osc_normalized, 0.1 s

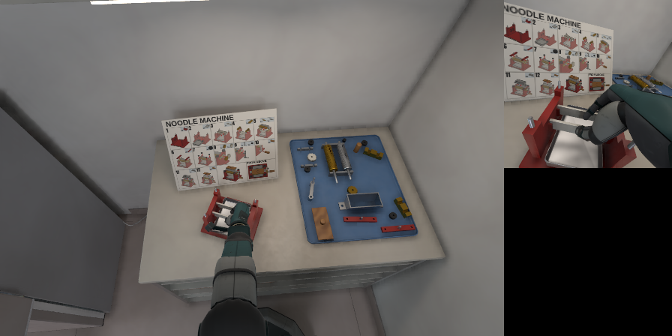R 71 -518 100, 39 -29 -87, -57 -82 1, 6, tips 16 31 124, 16 62 125, 6 42 71. Base. Camera 30 -142 1012, -5 -53 -85, -100 9 0

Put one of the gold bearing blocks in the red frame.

[0.076, 0.003, 0.088, -0.001, 0.000, 0.041, 0.87, 0.000, 0.000, 0.000, 0.000, 0.000, 0.000, 0.000, 0.007, 0.004, 0.000, 0.000, 0.000]
